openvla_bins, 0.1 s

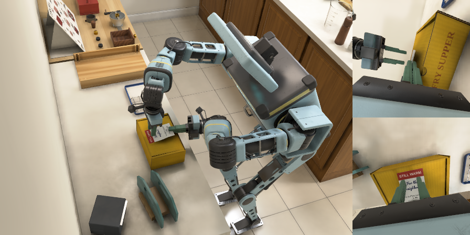R -103 53 1554, -8 69 72, -35 -70 63, 29. L -21 53 1592, -100 9 -4, 3 66 75, 0. Base. Camera 1283, 6 -69 -72

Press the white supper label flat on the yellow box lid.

127 134 134 128 128 128 66 128 128 128 128 128 128 0 128 128 128
